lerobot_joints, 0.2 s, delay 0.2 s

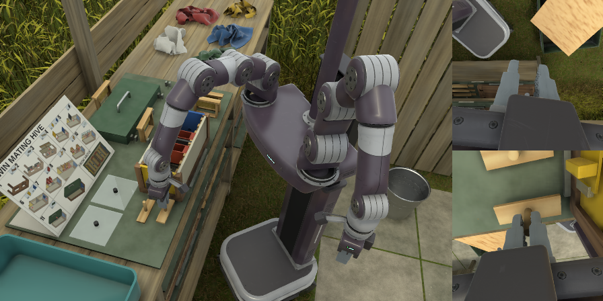R joints -20 60 3 86 0 30 61, 497 -26 98, 1 0 -100, -64 -76 0, 11. L joints 72 1 21 128 -1 30 57, 139 439 269, -1 1 -100, 78 63 0, 24. Torso joints 873. Base. Camera 639 719 1151, -31 -61 -73, -91 42 3
{"right_j1.pos": -20.4, "right_j2.pos": 60.0, "right_j3.pos": 2.8, "right_j4.pos": 86.3, "right_j5.pos": -0.2, "right_j6.pos": 30.4, "right_j7.pos": 60.7, "right_grip.pos": 11, "left_j1.pos": 72.3, "left_j2.pos": 0.6, "left_j3.pos": 20.9, "left_j4.pos": 128.1, "left_j5.pos": -0.9, "left_j6.pos": 30.0, "left_j7.pos": 57.5, "left_grip.pos": 26, "t1.pos": 872.5, "forward.pos": 0.0, "left.pos": 0.0, "turn_left.pos": 0.0}

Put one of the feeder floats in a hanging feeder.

{"right_j1.pos": -19.5, "right_j2.pos": 45.4, "right_j3.pos": -0.1, "right_j4.pos": 92.4, "right_j5.pos": 0.4, "right_j6.pos": 42.0, "right_j7.pos": 56.2, "right_grip.pos": 0, "left_j1.pos": 72.2, "left_j2.pos": 0.7, "left_j3.pos": 20.9, "left_j4.pos": 128.1, "left_j5.pos": -0.9, "left_j6.pos": 30.0, "left_j7.pos": 57.5, "left_grip.pos": 26, "t1.pos": 872.5, "forward.pos": 0.0, "left.pos": 0.0, "turn_left.pos": 0.0}
